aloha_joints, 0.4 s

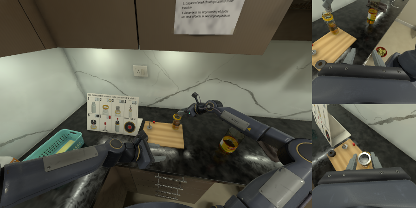R joints 54 45 75 90 138 -39 -26, 607 -202 206, 57 54 -62, 69 -73 0, 40. L joints -13 1 16 136 60 20 85, 316 -32 210, 29 -76 -58, -93 -37 2, 52. Torso joints 509. Base. Camera 59 -4 678, 80 -3 -59, -4 -100 0
[-0.235, 0.018, 0.278, 2.378, 1.052, 0.358, 1.475, 0.48, 0.945, 0.793, 1.305, 1.579, 2.401, -0.677, -0.448, 0.36, 0.509, 0.000, 0.000, 0.000]

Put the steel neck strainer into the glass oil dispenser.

[-0.235, 0.017, 0.278, 2.379, 1.052, 0.358, 1.475, 0.48, 0.865, 0.815, 1.253, 1.540, 2.369, -0.661, -0.416, 0.31, 0.509, 0.000, 0.000, 0.000]
